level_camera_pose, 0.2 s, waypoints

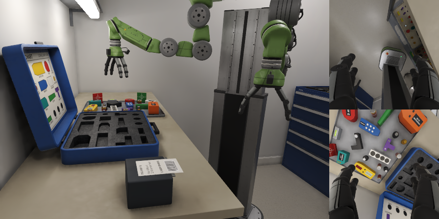R -266 141 1259, 0 100 -1, 72 0 -70, 126, tips 18 -74 147, 18 74 147, -18 74 147, -18 -74 147. L 348 199 745, 0 100 0, -91 0 41, 126, tips 18 74 147, 18 -74 147, -18 -74 147, -18 74 147. Base. Camera 1225, 1 26 97, 100 -3 0
R433535565500600499572500430126t500500500i500500500m500500500r500500500 L587550436500600500409500541126t500500500i500500500m500500500r500500500 B500500500

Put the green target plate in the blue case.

R440536593500600500538500408126 L587550436500600500409500542126
